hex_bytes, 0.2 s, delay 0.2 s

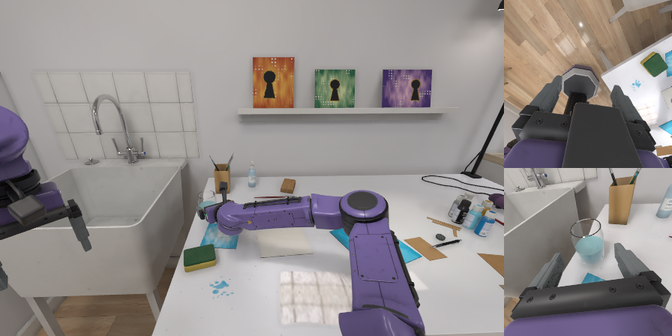R -150 446 653, -45 36 82, 88 0 48, 94. L -345 278 254, 0 100 0, 68 0 73, 94. Camera 533, 0 40 92, 100 0 0

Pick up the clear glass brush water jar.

7B67FC98480780F815000800800800800800800000
